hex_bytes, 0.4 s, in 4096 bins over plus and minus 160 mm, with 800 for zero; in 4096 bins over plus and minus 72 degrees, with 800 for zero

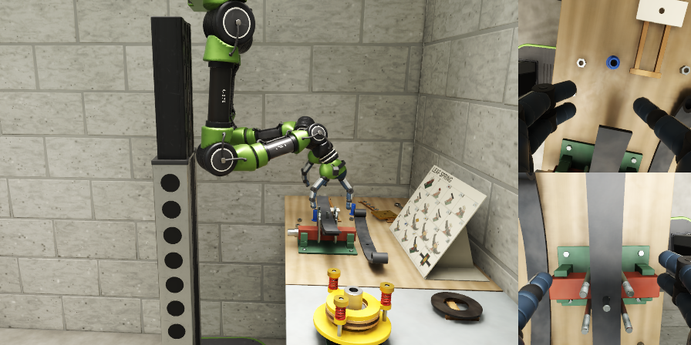R 242 419 1326, -4 98 -19, -100 -5 -3, 101, tips 0 -60 146, 12 58 147, -12 58 147. L 231 419 1619, -5 98 20, 100 5 5, 54, tips 0 36 145, 12 -35 147, -12 -35 147. Base. Camera 1435, 0 23 97, 100 -1 0

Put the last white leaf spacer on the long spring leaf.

7DA8037F280080580031F80080080080080080080080080082D80480E8037F5800917800800800800800800800800800711CFC901
